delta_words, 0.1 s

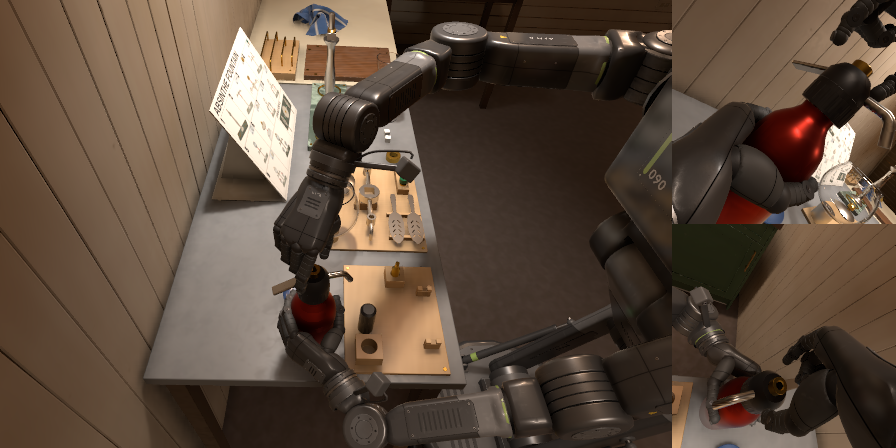R -12 516 378, -4 100 -3, -43 -5 -90, 39, tips 15 10 124, 15 85 126, 7 43 74, -10 40 66, -21 39 59. L -12 648 402, 4 1 100, 97 22 -4, 54, tips 31 -11 122, 22 -85 124, 4 -75 128, -12 -79 122, -27 -89 109. Base. Camera 762, 3 74 67, 100 -4 0

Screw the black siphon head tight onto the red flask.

R down 21 near 2 tipaway 2 ccw 5 tipright 2 open 1t500500500i500500500m500500500r500500500l500500500 L right 3 down 13 near 1 tipright 1 close 15t490453487i499525497m501524492r500505499l500502500 B500500500
